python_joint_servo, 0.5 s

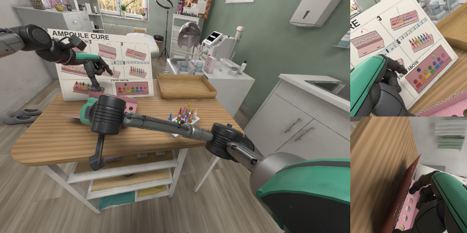R joints 68 27 -60 119 16 -86 -2, 562 -25 887, 58 -40 -71, 57 82 1, 47, tips 15 4 123, 15 89 124, 6 43 74, -10 40 66, -22 39 60. L joints 108 13 -87 50 104 -45 0, 734 -48 954, 5 -33 -94, -80 56 -23, 62, tips 15 5 124, 15 -99 126, 6 -44 74, -10 -40 66, -21 -39 60. Torso joints 152. Base. Head -30 28. Camera 188 -45 1199, 63 -44 -65, -48 -87 12
right.servo_j([1.192, 0.470, -1.044, 2.080, 0.284, -1.497, -0.030])
right.gripper.move(0.047)
right.move_thumb(0.015, 0.004, 0.123)
right.move_index(0.015, 0.089, 0.124)
right.move_middle(0.006, 0.043, 0.074)
right.move_ring(-0.010, 0.040, 0.066)
right.move_little(-0.022, 0.039, 0.060)
left.servo_j([1.886, 0.224, -1.514, 0.865, 1.815, -0.782, -0.004])
left.gripper.move(0.062)
left.move_thumb(0.015, 0.005, 0.124)
left.move_index(0.015, -0.099, 0.126)
left.move_middle(0.006, -0.044, 0.074)
left.move_ring(-0.010, -0.040, 0.066)
left.move_little(-0.021, -0.039, 0.060)
torso.move(0.152)
base.move(0.000, 0.000, 0.000)
head.move(-0.520, 0.490)

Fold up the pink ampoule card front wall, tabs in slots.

right.servo_j([1.104, 0.456, -1.149, 2.088, 0.131, -1.470, 0.040])
right.gripper.move(0.048)
right.move_index(0.016, 0.090, 0.124)
right.move_middle(0.006, 0.044, 0.073)
right.move_little(-0.021, 0.039, 0.060)
left.gripper.move(0.061)
left.move_index(0.015, -0.098, 0.125)
left.move_middle(0.006, -0.043, 0.075)
left.move_ring(-0.010, -0.040, 0.065)
